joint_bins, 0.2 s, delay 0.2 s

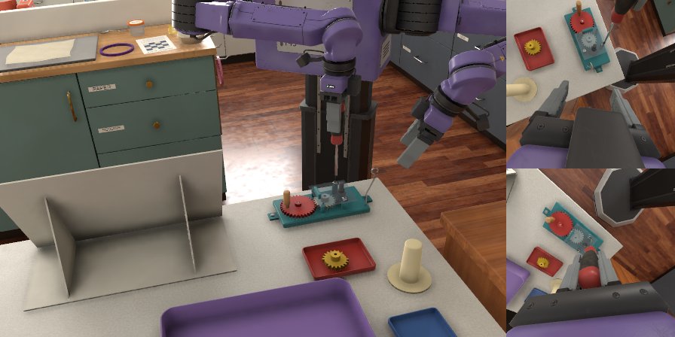R joints 100 -3 87 95 -47 -103 41, 338 131 204, -1 -1 -100, -100 3 1, 30. L joints 103 104 71 134 -48 -84 -33, 345 290 168, 6 -49 -87, -99 -12 1, 80. Torso joints 771. Base. Camera 1338 429 730, -76 -39 -52, -43 90 -6

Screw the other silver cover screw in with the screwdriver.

112 126 140 129 124 106 54 55 128 128 129 128 129 127 128 216 127 128 128 128
